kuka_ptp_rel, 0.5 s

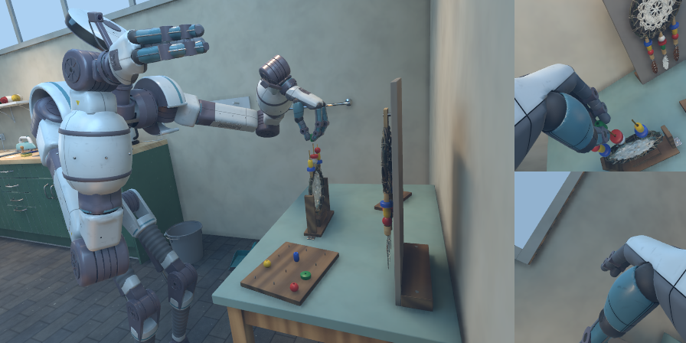R joints 68 14 4 132 19 -82 101, 739 -226 596, 73 68 3, 68 -72 -9, 119, tips 21 -14 152, 30 130 154, 6 130 155. L joints 81 56 -34 122 51 -99 53, 688 301 327, 0 0 -100, -99 -16 0, 4, tips 21 -46 153, 33 -70 154, 9 -69 155. Torso joints 423. Base. Camera 1161 -660 501, -58 77 -25, 81 57 -13

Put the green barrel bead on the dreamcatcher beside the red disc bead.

L: PTP_REL {A1 -0.55, A2 -0.02, A3 -0.19, A4 -0.35, A5 -0.54, A6 0.72, A7 -0.18}
L: GRIP(0.0)
